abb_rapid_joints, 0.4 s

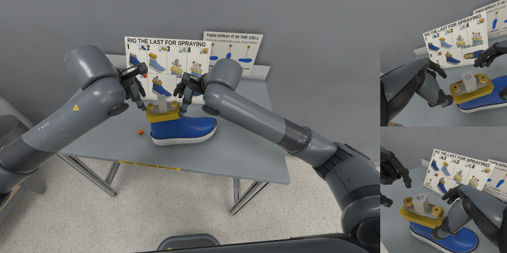R joints 39 42 -41 122 40 -71 74, 555 1 200, -5 48 -87, 100 8 -2, 85, tips 17 -4 123, 28 97 124, 6 97 124, -17 97 121. L joints 36 52 -32 132 38 -94 80, 540 129 235, 5 -25 -97, -97 -24 1, 31, tips 17 -14 124, 26 -79 125, 6 -44 75, -13 -40 67. Torso joints 725. Base. Head -4 51. Camera 126 -5 594, 63 -4 -78, -7 -100 0
T_ROB_R: MoveAbsJ [38.8,42.3,-41.3,122.3,40.1,-71.2,74.2], vmax, fine, tool0;
T_ROB_R: g_MoveTo 84.7;
T_ROB_R: Set_thumb [17.2,-4.1,123.3];
T_ROB_R: Set_index [28.2,97.1,124.3];
T_ROB_R: Set_middle [5.6,96.9,124.3];
T_ROB_R: Set_ring [-17.1,97.1,121.3];
T_ROB_L: MoveAbsJ [35.6,52.1,-31.6,132.4,38.4,-94.0,80.1], vmax, fine, tool0;
T_ROB_L: g_MoveTo 30.9;
T_ROB_L: Set_thumb [16.9,-14.2,123.8];
T_ROB_L: Set_index [26.5,-79.4,125.1];
T_ROB_L: Set_middle [5.6,-43.7,75.3];
T_ROB_L: Set_ring [-13.1,-40.1,67.2];
Set_torso [724.9];
Set_base [0.0,0.0,0.0];
Set_head [-4.1,51.1];

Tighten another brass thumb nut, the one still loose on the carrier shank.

T_ROB_R: MoveAbsJ [29.5,42.5,-35.8,121.7,46.2,-56.8,69.3], vmax, fine, tool0;
T_ROB_R: Set_thumb [17.0,-3.6,122.9];
T_ROB_R: Set_index [28.1,97.2,124.2];
T_ROB_R: Set_middle [5.6,96.7,124.3];
T_ROB_R: Set_ring [-17.5,96.9,121.4];
T_ROB_L: MoveAbsJ [50.7,48.6,-44.4,126.8,38.1,-107.7,82.5], vmax, fine, tool0;
T_ROB_L: g_MoveTo 24.5;
T_ROB_L: Set_thumb [16.9,-16.6,123.4];
T_ROB_L: Set_index [25.9,-74.6,124.6];
T_ROB_L: Set_middle [5.6,-43.7,75.2];
T_ROB_L: Set_ring [-13.1,-40.1,66.2];
Set_head [-3.9,51.0];
